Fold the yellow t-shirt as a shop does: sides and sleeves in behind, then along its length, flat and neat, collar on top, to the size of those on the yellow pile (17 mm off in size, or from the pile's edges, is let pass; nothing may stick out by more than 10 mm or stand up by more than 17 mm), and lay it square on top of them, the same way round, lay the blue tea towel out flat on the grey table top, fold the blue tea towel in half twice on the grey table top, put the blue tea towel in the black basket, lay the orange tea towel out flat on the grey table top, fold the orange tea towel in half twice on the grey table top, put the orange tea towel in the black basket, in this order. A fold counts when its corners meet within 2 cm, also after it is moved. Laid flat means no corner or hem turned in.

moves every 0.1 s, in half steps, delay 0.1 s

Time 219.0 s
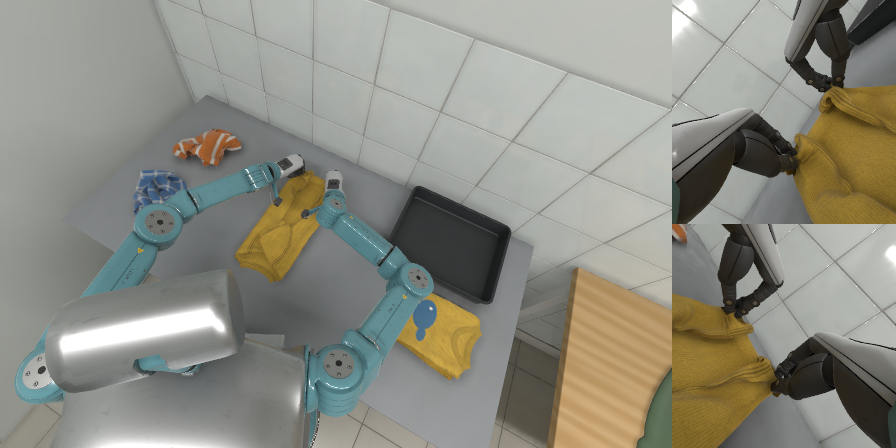C562 R513712399520588543500457590000t516541625i522553626m505548625e557684306 L481712413520588542432543441000t516461625i522448626m503453623e408660328

R507500495 L508500499500504500500
hold
hold
R500500500 L500500500
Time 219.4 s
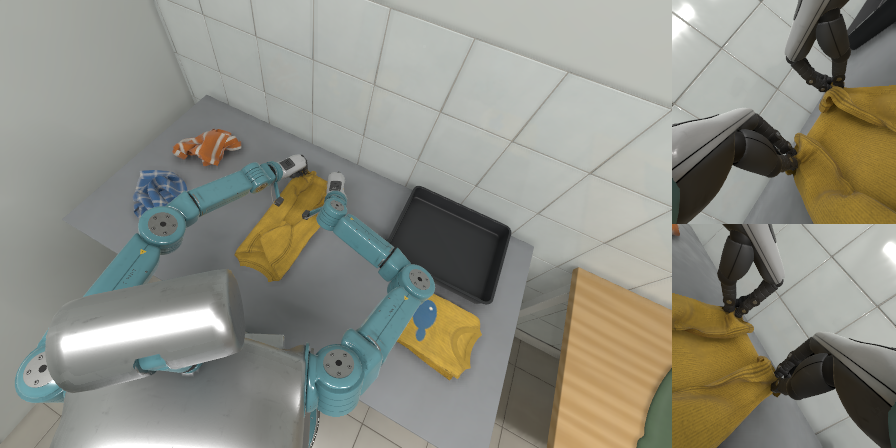C562 R514712398520588542502457590000t516541625i522553626m505548625e558684305 L483712413521588542430544443000t516461625i522448626m503453623e410663327

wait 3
R498500502 L498500500 B500501498
R495500503 L496500501 B500501497
R493500503 L492500503502498500500 B500502496
R493500505500498500500 L492500503 B500502496
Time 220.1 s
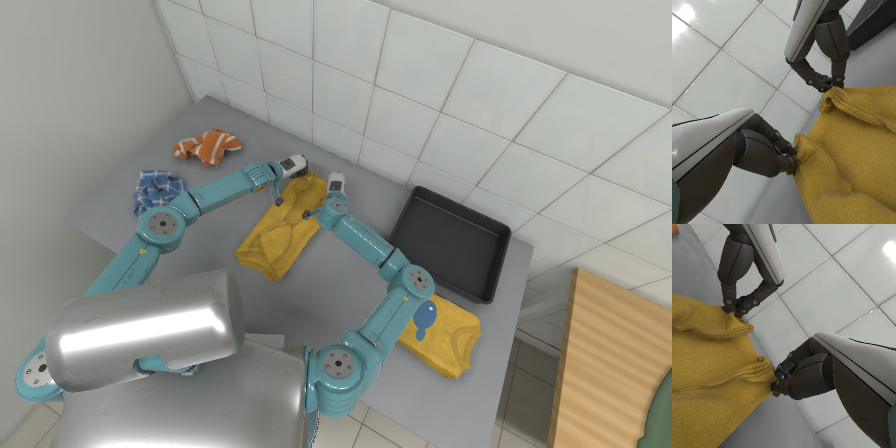C562 R515712398521588542503457590000t516541625i522553626m505548625e558684305 L483712413521588542430544444000t516461625i522448626m503453623e410663328

R491500505 L490498502500498500500 B500503494
R489500506500498500500 L488500502498496500500 B500503493
R489500506500496500500 L488500502500496500500 B500504492
R489500508500496500500e495492507 L485500504500496500500 B500504491
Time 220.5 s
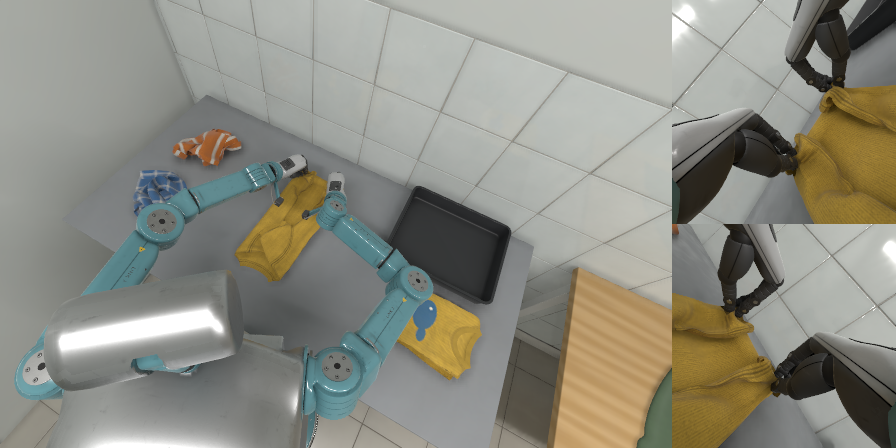C562 R514712398521588542503457590000t516541625i522553626m505548625e557684304 L483712413521588542430544443000t516461625i522448626m503453623e409661329

R485500508500496500500 L483502506500496500500 B500505490
R482500510500496500500 L481500505500496500500 B500505490
R482500512500496500500 L479502503500496500500 B500506489
R482498512500494500500 L477500505500494500500 B500506487
